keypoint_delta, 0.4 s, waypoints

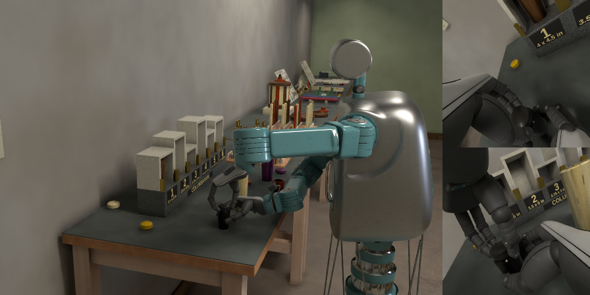R 17 586 1395, -79 39 -48, -53 -2 85, 32, tips 15 22 124, 21 70 125, 5 69 125. L 15 546 1392, 0 100 -1, 97 0 24, 34, tips 15 -21 124, 21 -71 125, 4 -69 126. Base. Camera 612, 0 25 97, 100 -1 0

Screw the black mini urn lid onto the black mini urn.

R500500499492500513507501488t501521494i500488497m500492498 L502500499483500478518501524t501484496i500511498m501506498 B500500500
